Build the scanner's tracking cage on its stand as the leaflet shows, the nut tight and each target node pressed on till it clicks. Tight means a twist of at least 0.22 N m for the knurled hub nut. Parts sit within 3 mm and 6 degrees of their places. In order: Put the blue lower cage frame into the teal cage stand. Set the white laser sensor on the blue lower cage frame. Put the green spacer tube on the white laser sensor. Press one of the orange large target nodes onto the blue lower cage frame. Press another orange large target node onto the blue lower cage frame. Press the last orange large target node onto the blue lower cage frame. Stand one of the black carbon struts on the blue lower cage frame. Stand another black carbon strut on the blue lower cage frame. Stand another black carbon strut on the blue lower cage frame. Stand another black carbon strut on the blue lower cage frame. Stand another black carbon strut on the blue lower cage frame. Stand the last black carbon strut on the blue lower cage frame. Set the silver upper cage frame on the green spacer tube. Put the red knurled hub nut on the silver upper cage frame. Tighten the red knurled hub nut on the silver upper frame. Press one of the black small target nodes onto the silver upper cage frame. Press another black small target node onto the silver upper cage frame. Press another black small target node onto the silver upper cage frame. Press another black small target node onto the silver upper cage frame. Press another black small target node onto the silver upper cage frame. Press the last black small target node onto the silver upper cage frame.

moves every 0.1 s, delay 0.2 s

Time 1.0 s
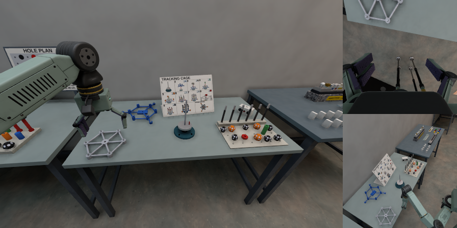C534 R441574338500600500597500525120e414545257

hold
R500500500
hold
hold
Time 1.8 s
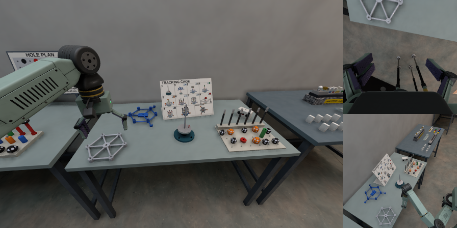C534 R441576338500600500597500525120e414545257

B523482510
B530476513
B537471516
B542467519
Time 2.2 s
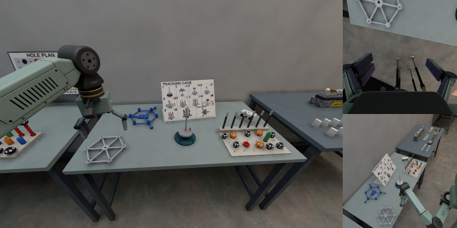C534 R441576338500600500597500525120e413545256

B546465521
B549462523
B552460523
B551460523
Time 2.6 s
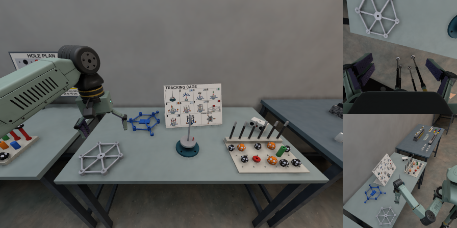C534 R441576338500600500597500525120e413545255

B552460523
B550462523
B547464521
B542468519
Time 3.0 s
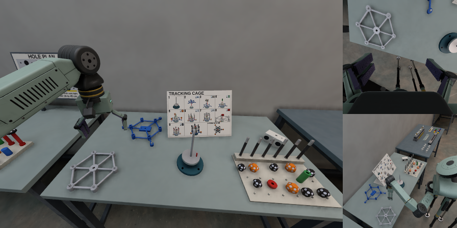C534 R441576338500600500597500525120e413545255

B537471517
B530476514
B523481511
B515488507
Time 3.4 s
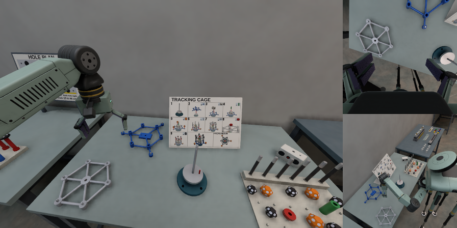C534 R441576338500600500597500525120e413545255

B508494503
hold
hold
hold
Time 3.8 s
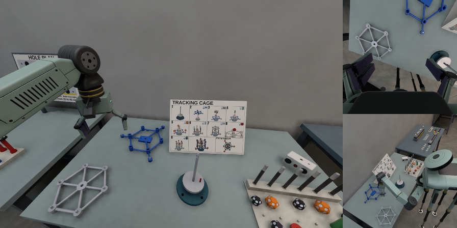C534 R441576338500600500597500525120e414545257

hold
hold
R500501502500496500460
R500503504500491500460
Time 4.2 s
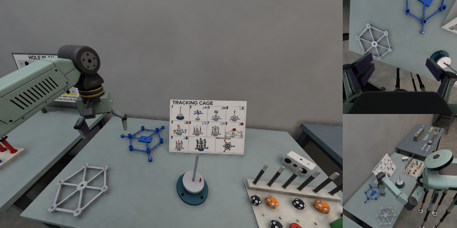C534 R441576338500600500597500525120e414545257

R501506508501484500460
R502510512502477501460
R502513515502470501460
R502515517502466501460
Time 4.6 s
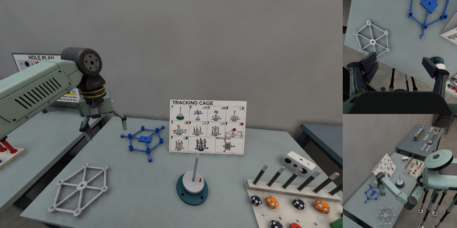C534 R441578341500600501591500542103e414544258

R502515517502465502466e502501514
R502515518501464502500e502503516
R502515518501464502500e502505518
R502515518501463502500e501508519
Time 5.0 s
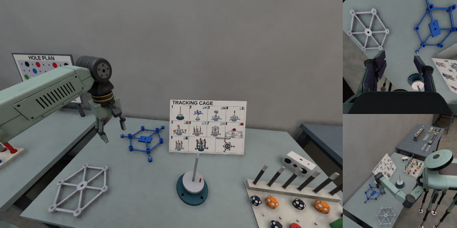C534 R442585348497600502559500580066e416542262

R503515517501463502500e503504518
R502516517501464502500
R502515518501463503500e506502520
R502515518500463503500e505509523
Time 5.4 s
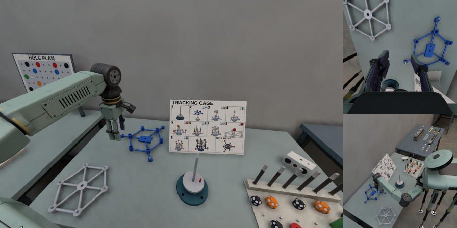C534 R443591356493600500508501600055e417544270

R503516517500464502500e507507523
R503516517500463502500e509503522
R502515517499464502500
R502515517499464502500
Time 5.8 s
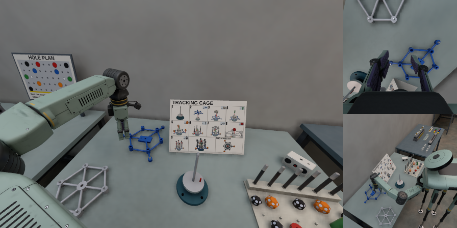C534 R444598363491599495455501589055e420546280

R503516518499463502500
R503515517499464502500
R503515517499464501500
R502515517499464501500
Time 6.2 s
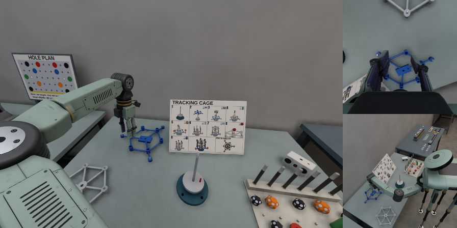C534 R445605371493599488415500552055e425547290

R503515517498464501500
R503516518498464500500
R503516518498463500500
R502515518499464500500
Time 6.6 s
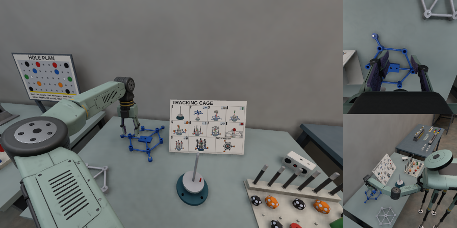C534 R446611378500598482400500501055e430551299

R503515518499464500500
R503516518498463499500
R504516518498463499500
R503516518499464499500
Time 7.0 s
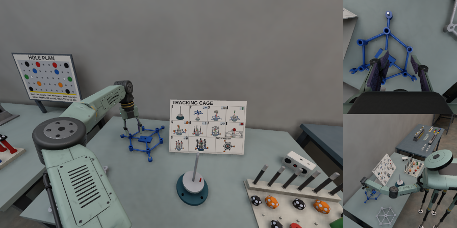C534 R447618386510598482414500448055e434556306

R503515517500465499500
R502513516500468499500
R502511514500472499500
R502510511500478499500
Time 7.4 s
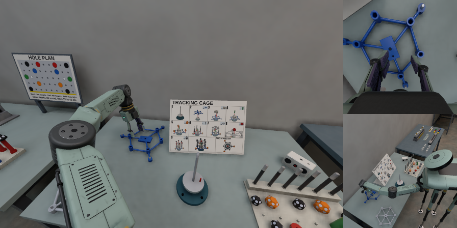C534 R449625394520597489452500412055e436561310

R501506508500485499500
R500503505500491499500
R500502502
R500501501501499500500
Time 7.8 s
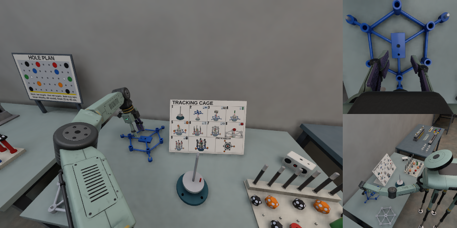C534 R449628398524597494480499402055e436564311

R500500500
R500499500500500500500
hold
hold
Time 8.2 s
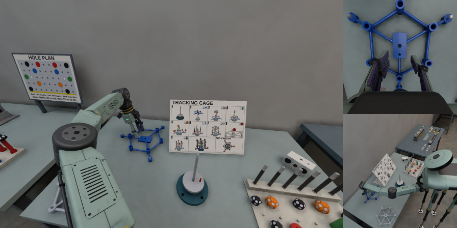C534 R449628398525597496482500402055e436564311

hold
hold
hold
R500501499
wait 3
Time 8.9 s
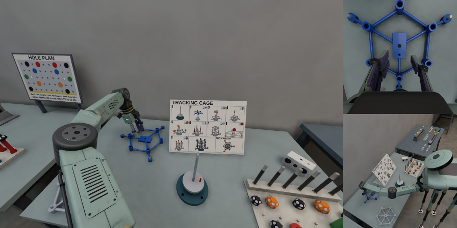C534 R449629398525597495482500402055e436564311

R501507500
R502514501500501500500
R502522501
R502524500
R501521500
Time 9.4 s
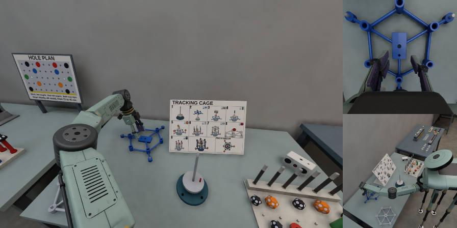C534 R450632398525597495481500402055e436566311

R500513500
R500506500
hold
hold
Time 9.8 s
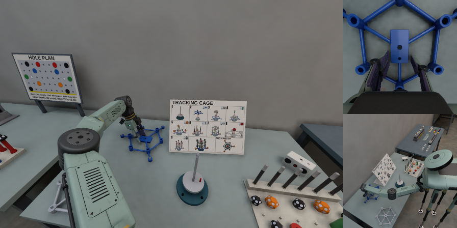C534 R450640398525597495481500402055e435570312

R500500500500500500460
R500500500500500500460
R500500500500500500460
R500500500500500500460
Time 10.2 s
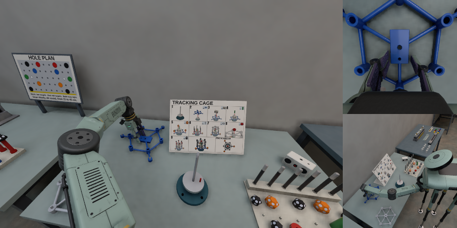C534 R450640398525597495481500402054e435570312

R500500500500500500490
R500500500500500500490
R500500500500500500490
hold
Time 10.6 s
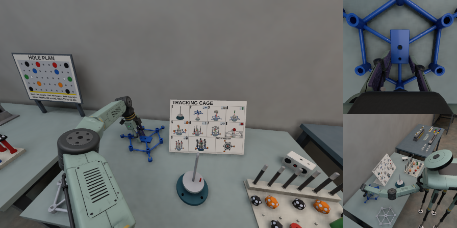C534 R450640398525597495481500402044e435570312

hold
hold
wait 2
R500495500
R500488499
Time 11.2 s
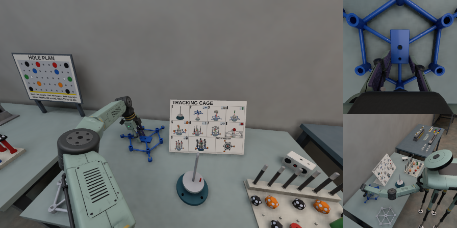C534 R450640398525597495481500402044e435570312

R501478497
R501471493
R502463486
R504456480
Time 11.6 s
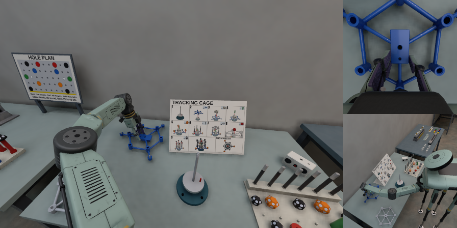C534 R450634398524597496481500402044e435567311

R504452476
R505453475
R505454474499500499500e490480478
R505455474e489489479
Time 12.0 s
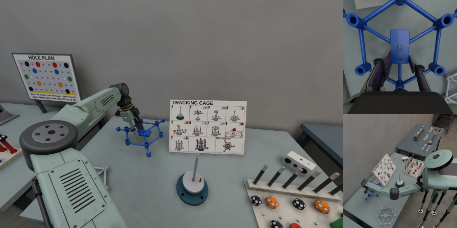C534 R452616389524597496481501402044e430556302

R505454473e489491479
R505454473e492488480
R505455474e493491482
R504456474e495490483
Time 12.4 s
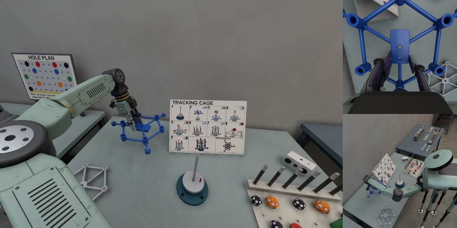C534 R454598377524597496481500402044e426549292

R504462477
R504468481
R503478488
R501486493
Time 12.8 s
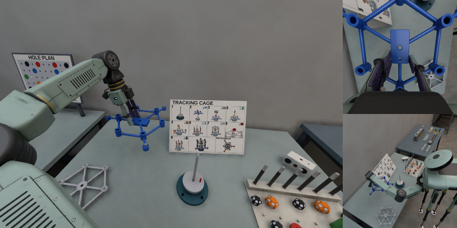C534 R456581367524597496481500402044e424543284

R500493496
hold
R500498500
hold
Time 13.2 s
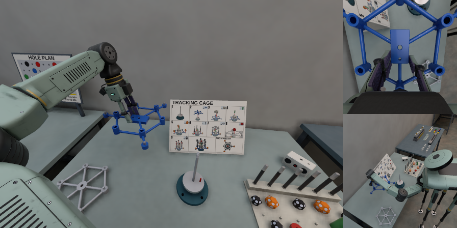C534 R456576364524597495481500402044e424540282

hold
B497497500
B493492500
R501498499 B488486500
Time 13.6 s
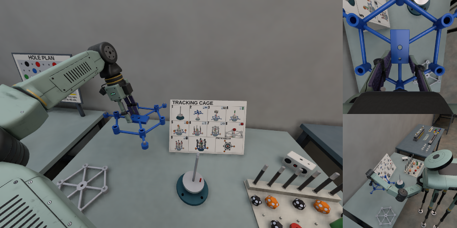C534 R457576364524597495481500402044e424540282

B483481500
B478476500
B474471500
B471466500
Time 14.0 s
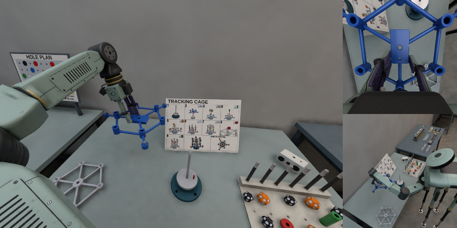C534 R457576364524597495481500402044e423540282

B469463500
B467461501
B465459501
B464458500
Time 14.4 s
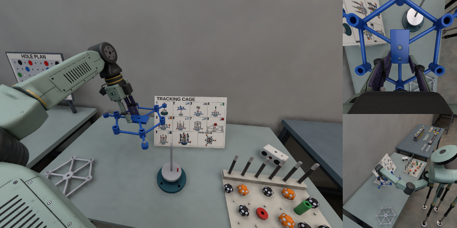C534 R457576364524597495481500402044e422540283

B464459500
B464459500
B465460500
B468463500
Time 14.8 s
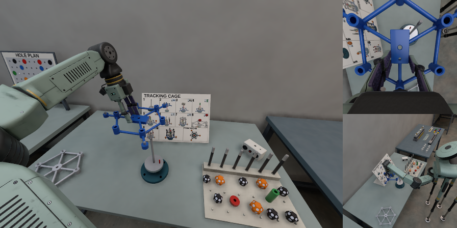C534 R457576364524597495481500402044e421540283

B471465500
B473468500
B477473500
B481479501
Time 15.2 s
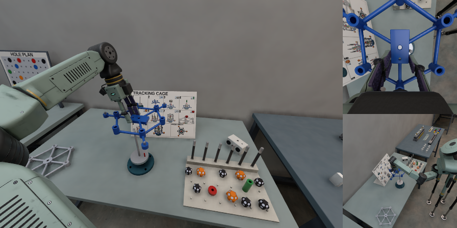C534 R456576364524597495481500402044e422540283

B486484501
B491490500
B496495500
hold
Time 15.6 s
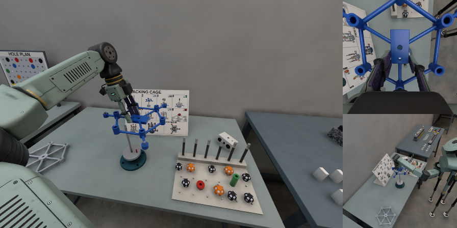C534 R457576364524597495481500402044e423540282

hold
hold
hold
hold
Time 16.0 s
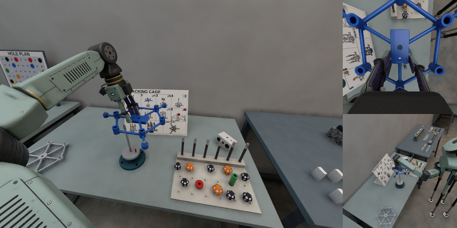C534 R456576364524597495481500402044e424540282

hold
R500498500500504499500
R501498499500508499500
R503498499500515500500
R503498498500523500500
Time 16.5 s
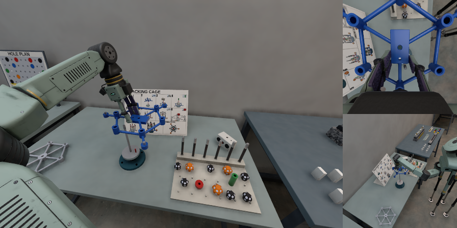C534 R456576364524597495479500402044e424540282

R504499498500529500500
R505500498500532499500
R505500498500534499500
R505499497500535499500
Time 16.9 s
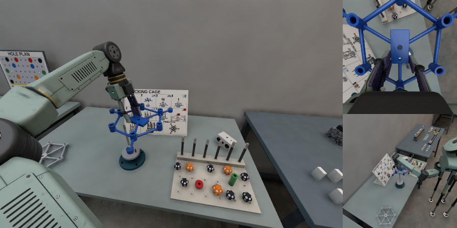C534 R458576364521597487449500414044e426542287

R505499497500534500500
R504500497500534500500e509493507
R504500497500535500500e510486503
R504499497500535500500e510486502
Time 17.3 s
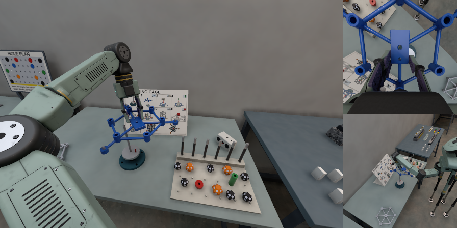C534 R460576363512597479412500452044e428545293

R504500497499534500500e508490502
R502500497499535500500e505493501
R499500496499534500500e502495498
R497500496500534500500e500497497
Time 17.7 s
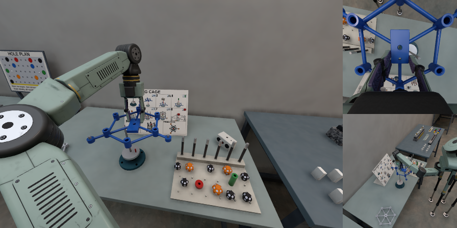C534 R462577361499597476400500504044e432540294

R496500498500534499500e498500496
R495499499499535500500
R494499499499534501500
R494499500499534500500
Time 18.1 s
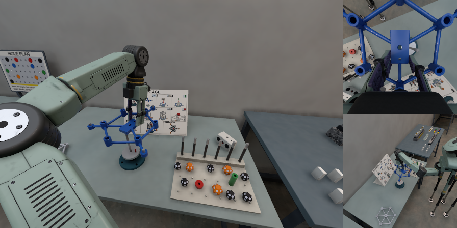C534 R461578360487597480416500554044e431539293

R494499500499534500500
R494499500499535501500
R495498500500532501500
R496498500500531500500
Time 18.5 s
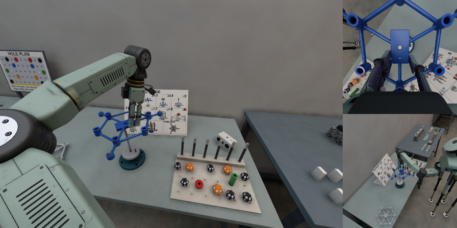C534 R458578360478597489456500590044e428541291

R496499500499525500500
R497499500499519501500
R499499500500514501500
R499498500500509501500
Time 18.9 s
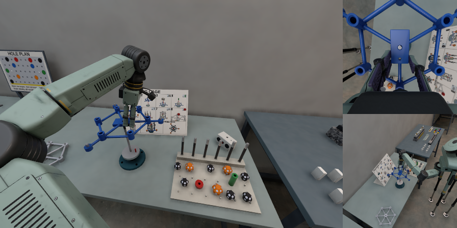C534 R456578360475597500499500600044e425544287

R499498500500504501500
hold
hold
hold
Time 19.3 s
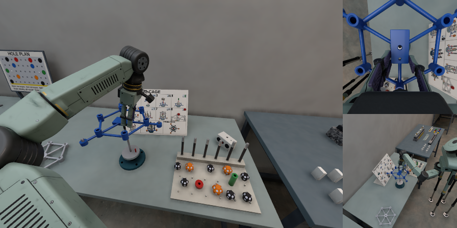C534 R455578360475597503515501599044e424545286

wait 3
R499503499501501500500
R498507499
R498508500500501500500
R500506500
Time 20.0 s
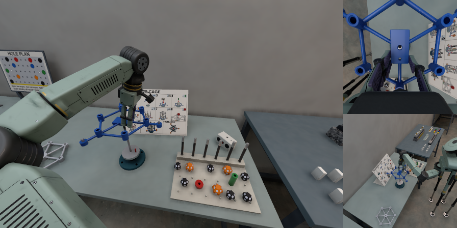C534 R455579360475597504515500599044e423546286

R501502500500500500500
R500500500
hold
hold
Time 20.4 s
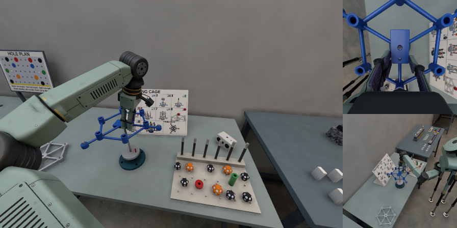C534 R455582360476597504516500599044e422548285

hold
hold
hold
R500497500
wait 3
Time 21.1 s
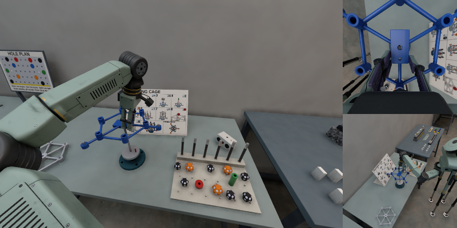C534 R454582360476597504516500599044e422548285

R501502500
R501507500
R500513500e498498496
R500518500e499494493
R500526500e497500495
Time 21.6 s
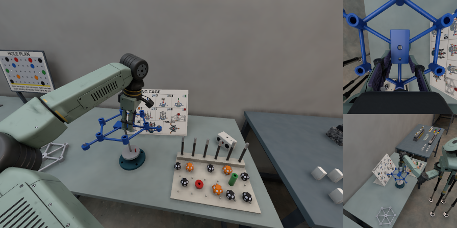C534 R455584360476597504516500599044e422548285

R500533500e495510498
R500538500
R500540500
R500539500
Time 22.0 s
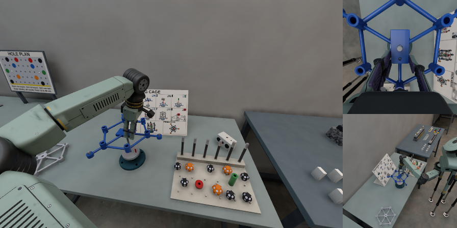C534 R454597360476597504516500599044e420549283

R500535500
R501528500
R501521500
R500515500
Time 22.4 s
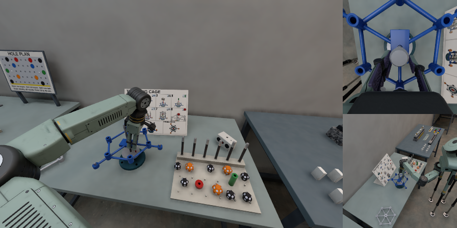C534 R454614360476597504516500599044e418557284

R500513500
R500512500
R501511500
R501509500
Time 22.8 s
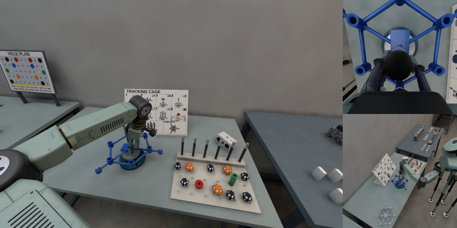C534 R454621360476597504516500599044e417561284

R500506500
R500502500
hold
hold
